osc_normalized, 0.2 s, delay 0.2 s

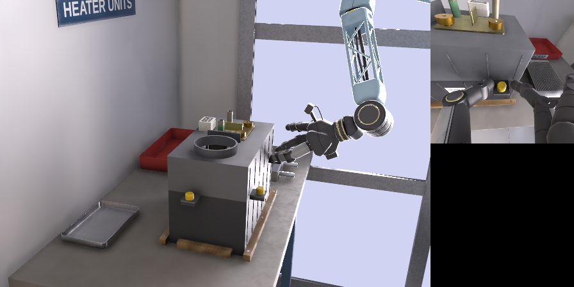R 618 -245 171, 73 -47 -49, -51 -86 6, 34, tips 0 -29 175, 30 124 157, 0 27 178, -30 124 157. Base. Camera 992 924 651, -15 -92 -35, -99 15 2

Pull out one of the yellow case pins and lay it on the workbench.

[0.000, 0.000, 0.000, 0.000, 0.000, 0.000, 0.61, 0.000, 0.000, 0.000, 0.000, 0.000, 0.000, 0.000, -0.026, 0.000, 0.000, 0.000, 0.000, 0.000, 0.000, 0.000]
